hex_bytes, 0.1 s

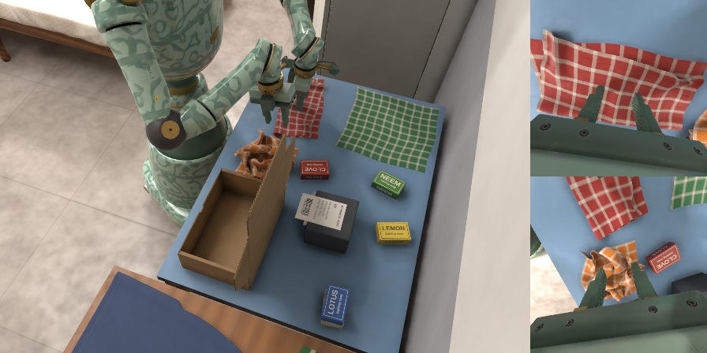R 34 944 833, 15 99 -6, 93 -16 -34, 40. L 113 1038 993, -1 100 0, -25 0 -97, 46. Base. Camera 1063, 0 83 56, 100 0 0

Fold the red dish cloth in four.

800800800800800800A2A7FD802814800800800957800800800
